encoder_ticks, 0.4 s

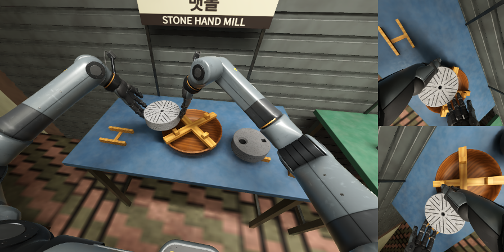R joints 65 20 -36 75 -114 76 -44, 605 169 1049, 11 94 -31, 29 -33 -90, 28, tips 57 103 74, 33 142 97, 6 152 102, -22 145 96. L joints 28 72 -12 111 97 -75 131, 596 237 1046, 26 -92 -30, -20 -35 91, 27, tips 58 -103 74, 33 -141 99, 6 -153 101, -22 -145 97. Torso joints 618. Base. Camera 134 13 1375, 69 10 -71, 14 -99 0
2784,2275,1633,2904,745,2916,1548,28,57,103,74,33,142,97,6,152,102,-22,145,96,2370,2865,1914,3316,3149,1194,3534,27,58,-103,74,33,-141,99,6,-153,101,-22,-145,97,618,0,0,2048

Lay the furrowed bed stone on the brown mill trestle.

2760,2254,1646,2916,762,2868,1553,13,57,103,74,33,142,97,6,128,121,-19,115,119,2347,2842,1937,3328,3175,1239,3532,12,58,-103,74,33,-143,95,6,-123,124,-19,-119,117,619,0,0,1924
